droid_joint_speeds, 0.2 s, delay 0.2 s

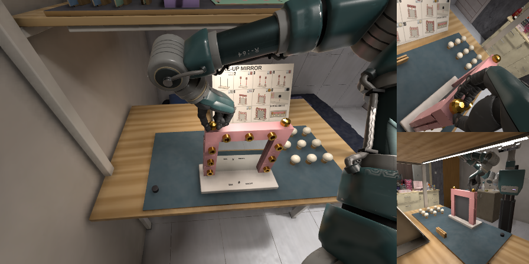R joints 134 34 -121 116 -76 106 -28, 439 -165 286, 0 0 -100, 10 -99 0, 16, tips 13 30 124, 25 64 125, 6 60 124, -10 43 56, -22 42 51. Torso joints 649. Base. Head -17 45. Camera 130 -26 593, 68 -21 -70, -29 -96 0

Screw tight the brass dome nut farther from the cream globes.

[-0.01, 0.02, 0.00, -0.02, 0.06, 0.00, 0.10, 0.98, 0.000, 0.000, 0.000, 0.000, 0.000, 0.000, 0.000, 0.000, 0.000, 0.000, 0.000, 0.000, 0.000, 0.000, 0.000, 0.001, 0.000, 0.000, 0.00, 0.00, 0.00]
